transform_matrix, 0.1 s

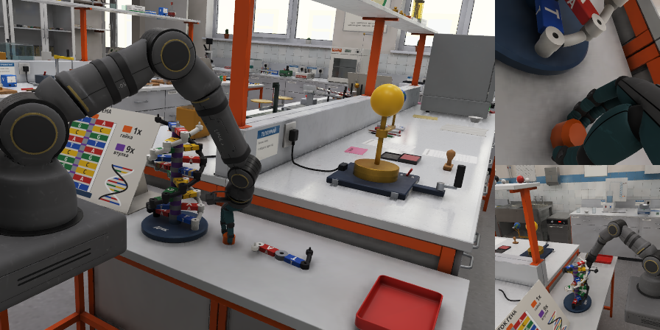R 494 -117 17, -7 -10 -99, 70 70 -12, 28, tips 12 19 104, 18 59 105, 4 59 105. Base. Camera -341 -646 487, 83 49 -27, 52 -85 7
matrix: -0.707 0.704 -0.073 0.494 0.707 0.700 -0.096 -0.117 -0.017 -0.119 -0.993 0.017; gripper: 0.028; thumb: 0.012 0.019 0.104; index: 0.018 0.059 0.105; middle: 0.004 0.059 0.105
base: 0.000 0.000 0.000

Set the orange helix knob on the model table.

matrix: -0.706 0.704 -0.072 0.494 0.708 0.700 -0.096 -0.117 -0.017 -0.119 -0.993 0.022; gripper: 0.031; thumb: 0.012 0.017 0.104; index: 0.018 0.060 0.105; middle: 0.004 0.061 0.105
